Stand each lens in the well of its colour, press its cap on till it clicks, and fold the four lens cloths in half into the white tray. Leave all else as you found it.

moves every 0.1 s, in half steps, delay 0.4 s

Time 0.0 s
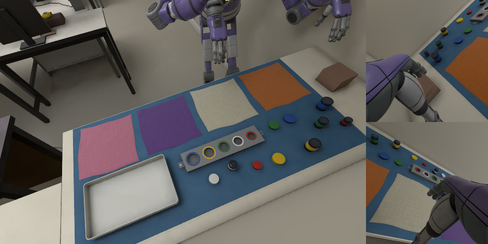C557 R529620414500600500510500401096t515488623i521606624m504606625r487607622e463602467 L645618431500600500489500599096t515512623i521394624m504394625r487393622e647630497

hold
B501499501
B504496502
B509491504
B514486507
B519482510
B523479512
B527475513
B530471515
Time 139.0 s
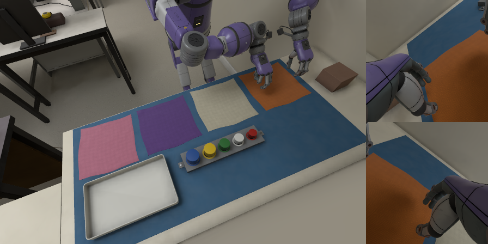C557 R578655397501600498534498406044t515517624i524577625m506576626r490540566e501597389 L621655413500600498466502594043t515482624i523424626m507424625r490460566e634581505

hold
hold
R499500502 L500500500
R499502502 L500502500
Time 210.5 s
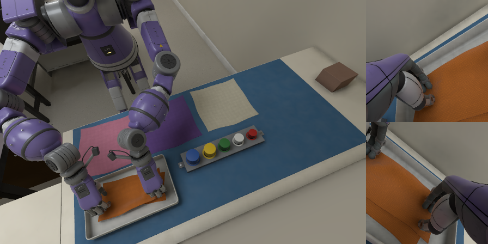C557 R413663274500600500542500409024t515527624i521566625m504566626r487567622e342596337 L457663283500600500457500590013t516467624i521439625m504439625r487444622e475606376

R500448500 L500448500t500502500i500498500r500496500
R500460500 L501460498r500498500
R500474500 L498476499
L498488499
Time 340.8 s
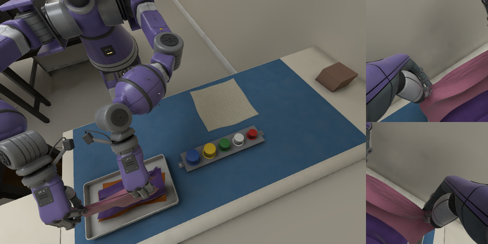C557 R416628263506600494533492406000t510543622i519553626m504559624r487550621e346565333 L457628277503600493466508594000t517450621i521437625m504441624r488442622e480586372

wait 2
R498500504 L498500504
R496500507 L496500507
R494500512 L495500513
R494500517 L494500517
R491500522 L493500523
R489500526 L491500527
R489500530502500501500 L489500530502500501500e520498510
R487500534 L487500534
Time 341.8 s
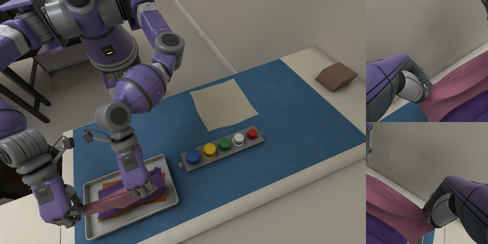C557 R415628264506600494533492406000t510543622i519553626m504559624r487550621e344565333 L456628279503600493466508594000t517450621i521437625m504441624r488442622e481587373

R486500536 L486500536
R485500537502500501500 L485500537502500501500
R486500536e476488508 L486498536
R485500537 L486500536
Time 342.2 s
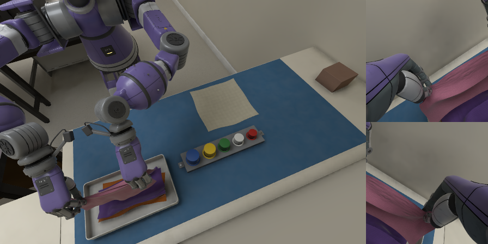C557 R414628268506600493533492406000t510543622i519553626m504559624r487550621e340564334 L454628283503600492466508594000t517450621i521437625m504441624r488442622e485587375

R486500536 L486502536502500501500
R485502537 L485504537
R486500536502498501500 L488500537
R485502537 L485502537502500501500
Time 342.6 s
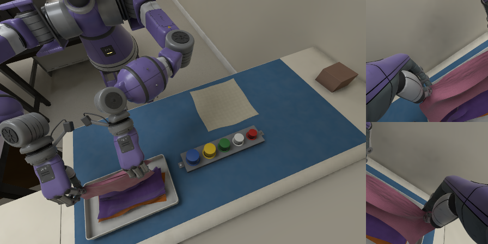C557 R411628277505600494533493406000t510543622i519553626m504559624r487550621e334563336 L451628292502600493466507594000t517450621i521437625m504441624r488442622e489588378

R485504537502500501500 L485504537
R486504536 L486504536503500499500
R486506536502500501500 L486504536e511498505
R486508536e485498508 L487508534502500501500
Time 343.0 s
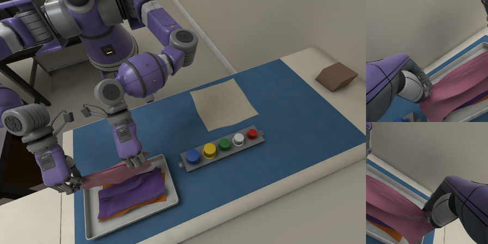C557 R408628284505600495534493406000t510543622i519553626m504559624r487550621e329562338 L449628299502600494466507594000t517450621i521437625m504441624r488442622e492589380

R487514534504500502500 L488514532502500501500
R490518529 L490520529
R495530513 L495528513
R501530494 L503530495502500501500
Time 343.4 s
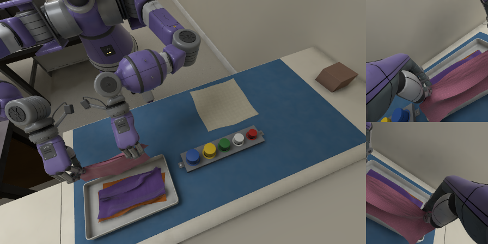C557 R405629292505600495534494406000t510543622i519553626m504559624r487550621e324562340 L446629307502600494466506594000t517450621i521437625m504441624r488442622e494590382

R509522478 L509524478504500502500
R511516470502500501500 L513516471
R514508464 L514506464
R515504463 L515504463
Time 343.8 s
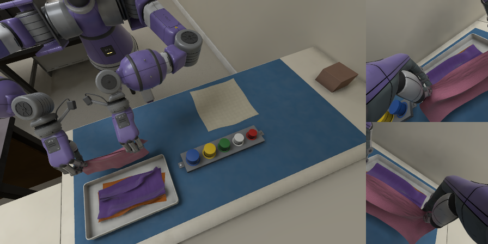C557 R403633298504600497534496406000t510543622i519553626m504559624r487550621e322563341 L444633312502600495466505594000t517450621i521437625m504441624r488442622e496592383

R513504462 L515504463500500500500
R514506464 L514508464
R512512463502500501500 L514512464e488494489
R513516466 L513516466500500500500
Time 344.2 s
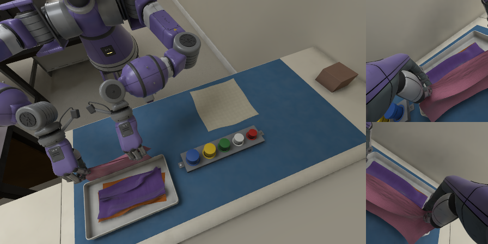C557 R405636292504600498534497406000t510543622i519553626m504559624r487550621e326565338 L446636307501600497466503594000t517450621i521437625m504441624r488442622e494594382

R512520468 L512518468
R511520470 L512522472502500501500
R509524473 L511524474
R508528475500500500500 L511528474
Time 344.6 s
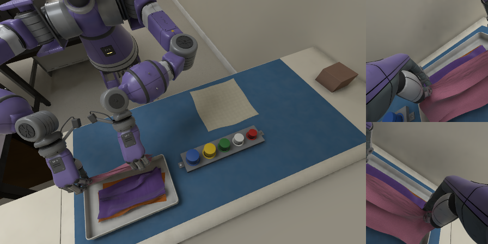C557 R408638284503600498534497406000t510543622i519553626m504559624r487550621e331566336 L449638299501600497466503594000t517450621i521437625m504441624r488442622e491593380

R508530475 L510530476
R508530475 L510530476
R510530476500500500500e528514494 L510530476500500500500
R510530476 L510530476
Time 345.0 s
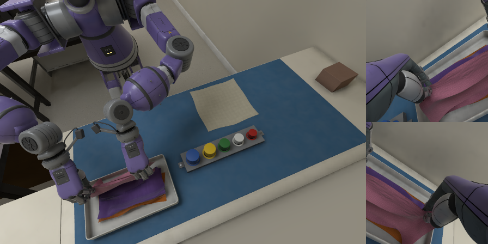C557 R410641279503600499534498406000t510543622i519553626m504559624r487550621e337569334 L451641294501600499466502594000t517450621i521437625m504441624r488442622e488594378

R508530475502500501500 L510530476
R507528477 L509528478500500500500
R507526481 L506528483
R505524487 L506524488
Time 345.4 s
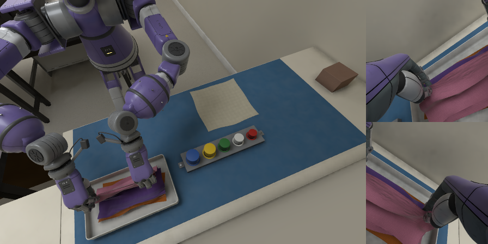C557 R412648273503600500534499406000t510543622i519553626m504559624r487550621e342573333 L453648288500600499466501594000t517450621i521437625m504441624r488442622e484597377

R503520490 L505522491
R502518492 L505518491500500500500
R501514494 L503514495
R500508496 L500508496
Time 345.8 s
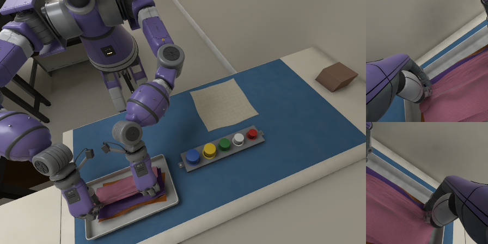C557 R414654269503600501534500406000t510543622i519553626m504559624r487550621e348577332 L454654283500600499466501594000t517450621i521437625m504441624r488442622e479599375

R501504498
hold
hold
hold
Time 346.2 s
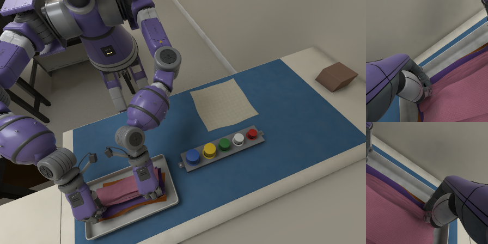C557 R414658267503600501534500406000t510543622i519553626m504559624r487550621e350579332 L455658282500600500466500594000t517450621i521437625m504441624r488442622e477600374

R501500498t508522491 L501500498
R502498496t507513495i501490496m500500499r500505501 L502500496t500495497i500509497m500499500r499496500
R501498494t506495500i502505499m500506501r500510500 L503498495t499513502i500499499m500493501r499490500
R501498494t505482501i502516499m500511501r500519501 L504498493t498526503i500493500m500488501r500490500
R503500495t505479502i501518499m500510501r500515500 L502498492t498528504i500490501r500490500
